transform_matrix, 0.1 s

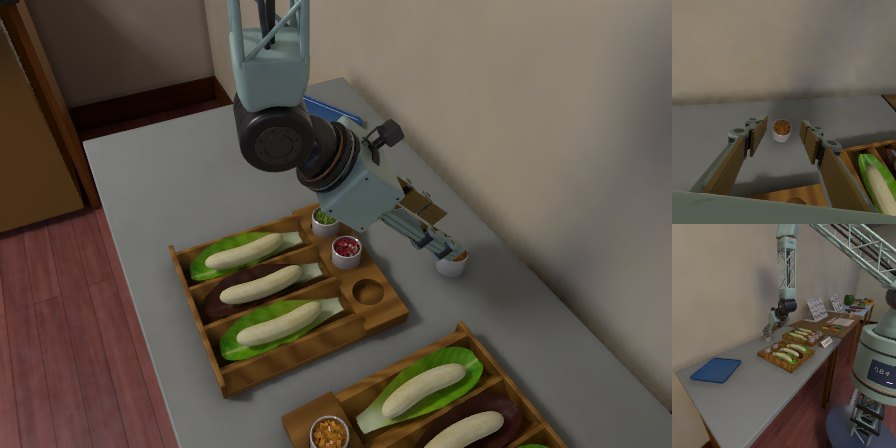R 146 -761 104, -19 -71 -68, -97 25 0, 66. Base. Camera -254 -345 689, 60 -34 -73, -46 -89 4
matrix: -0.171 -0.967 -0.187 0.146 -0.659 0.253 -0.708 -0.761 0.733 0.002 -0.681 0.104; gripper: 0.066
base: 0.000 0.000 0.000

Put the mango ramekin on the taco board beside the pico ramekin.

matrix: -0.171 -0.968 -0.185 0.141 -0.658 0.252 -0.710 -0.782 0.734 0.001 -0.680 0.079
